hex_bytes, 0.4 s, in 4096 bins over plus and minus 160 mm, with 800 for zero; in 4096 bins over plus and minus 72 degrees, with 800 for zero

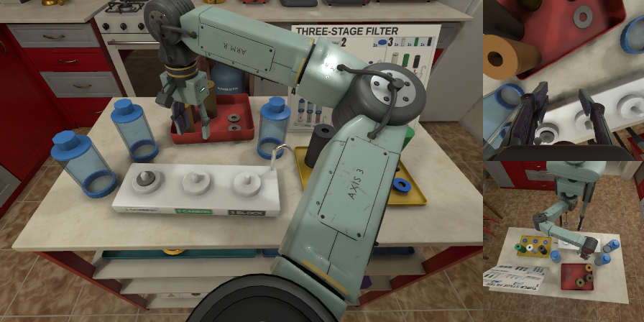R -120 368 443, 0 100 1, 91 0 -41, 54. Base. Head 13 48. Camera 473, 0 74 67, 100 0 0

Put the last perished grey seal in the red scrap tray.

3B06BA7558008008008BC800800800800800
